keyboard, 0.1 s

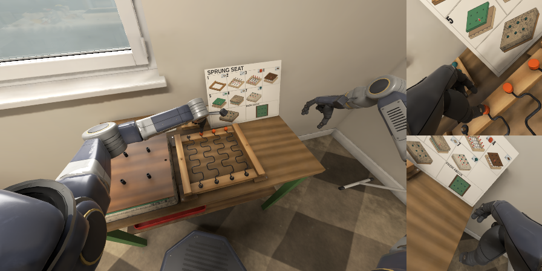R 467 441 463, 0 100 0, -25 0 97, 72, tips 15 3 125, 23 90 126, 6 91 126, -10 40 66, -21 39 60. L -11 553 516, 0 100 -2, 5 -2 -100, 14, tips 16 -26 125, 15 -67 126, 7 -43 74, -10 -40 66, -22 -39 59. Base. Head 11 50. Camera 610, 0 77 64, 100 0 0

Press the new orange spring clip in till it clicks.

R> r1 s1 L> d1 r1 s6
